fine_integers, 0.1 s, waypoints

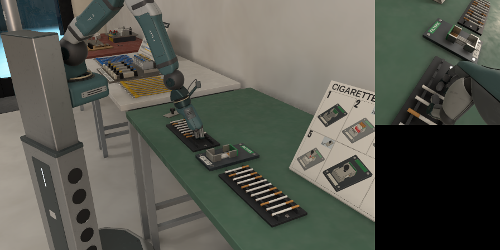R 277 -423 21, 44 25 -86, -39 -81 -44, 5, tips 18 33 107, 18 61 108, 6 44 74. Base. Camera -686 -1253 590, 68 62 -38, 66 -75 -6
27734,-42274,2065,-26275,6945,-5336,480,1778,3269,10660,1804,6136,10807,579,4362,7443,0,0,0

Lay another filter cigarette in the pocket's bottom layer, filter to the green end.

27729,-42289,1552,-26308,6967,-5326,532,1796,3179,10746,1795,6102,10797,568,4372,7444,-3,0,2
